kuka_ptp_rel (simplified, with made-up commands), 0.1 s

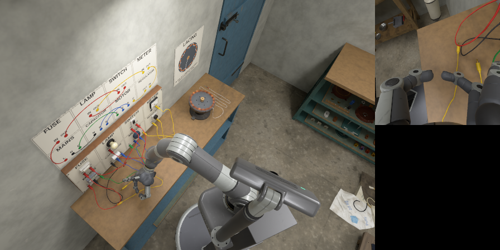R joints -50 48 -13 112 -88 -60 159, 334 447 938, -39 51 -77, 92 28 -28, 16, tips 0 -21 157, 30 123 159, 0 19 160, -30 124 157. Torso joints 887. Base. Camera -119 443 2381, 47 -26 -85, -38 -92 7

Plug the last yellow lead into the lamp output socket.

PTP_REL {A1 0.27, A2 1.43, A3 0.22, A4 -1.44, A5 0.10, A6 0.03, A7 -0.01}
GRIP(16.4)
